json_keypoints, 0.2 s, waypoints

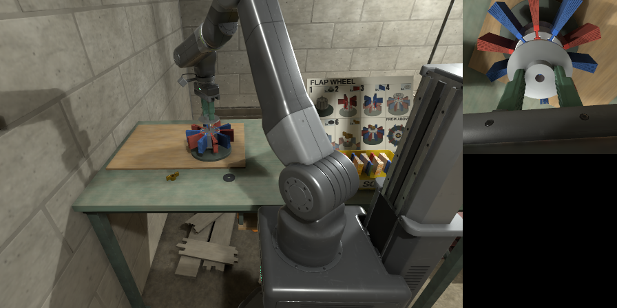R 342 -484 170, 0 0 -100, 59 -81 0, 35. Base. Camera 214 399 558, 4 -84 -54, -100 -3 -3
{"arm": {"points": [342.0, -484.1, 289.5, 325.7, -462.1, 169.5, 357.9, -506.3, 169.5]}, "base": [0.0, 0.0, 0.000]}

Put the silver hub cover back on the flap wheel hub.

{"arm": {"points": [341.9, -482.7, 286.3, 329.5, -466.0, 166.2, 354.3, -500.0, 166.3]}}
